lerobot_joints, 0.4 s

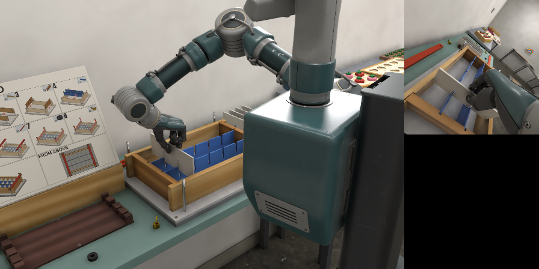R joints 111 13 -123 93 98 -104 165, 515 -95 115, 2 -12 -99, -8 -99 12, 0, tips 15 40 124, 21 55 125, 3 54 125, -10 40 66, -21 39 59. Torso joints 649. Base. Camera -253 630 660, 60 -67 -43, -76 -65 -3
{"j1.pos": 111.3, "j2.pos": 12.8, "j3.pos": -123.5, "j4.pos": 92.6, "j5.pos": 98.2, "j6.pos": -104.5, "j7.pos": 165.2, "grip.pos": 0, "thumb_x.pos": 15.0, "thumb_y.pos": 40.4, "thumb_z.pos": 123.6, "index_x.pos": 21.1, "index_y.pos": 55.1, "index_z.pos": 125.3, "middle_x.pos": 2.6, "middle_y.pos": 53.8, "middle_z.pos": 124.8, "ring_x.pos": -9.9, "ring_y.pos": 40.1, "ring_z.pos": 65.7, "little_x.pos": -21.5, "little_y.pos": 39.2, "little_z.pos": 59.3, "t1.pos": 648.5, "forward.pos": 0.0, "left.pos": 0.0, "turn_left.pos": 0.0}

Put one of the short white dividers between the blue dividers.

{"j1.pos": 108.2, "j2.pos": 11.2, "j3.pos": -125.9, "j4.pos": 91.4, "j5.pos": 96.9, "j6.pos": -101.9, "j7.pos": 166.5, "grip.pos": 0, "thumb_x.pos": 16.7, "thumb_y.pos": 53.7, "thumb_z.pos": 118.4, "index_x.pos": 20.6, "index_y.pos": 48.1, "index_z.pos": 122.6, "middle_x.pos": 3.3, "middle_y.pos": 49.1, "middle_z.pos": 122.4, "ring_x.pos": -10.0, "ring_y.pos": 40.1, "ring_z.pos": 66.1, "little_x.pos": -21.0, "little_y.pos": 39.3, "little_z.pos": 59.8, "t1.pos": 648.6, "forward.pos": 0.0, "left.pos": 0.0, "turn_left.pos": 0.0}
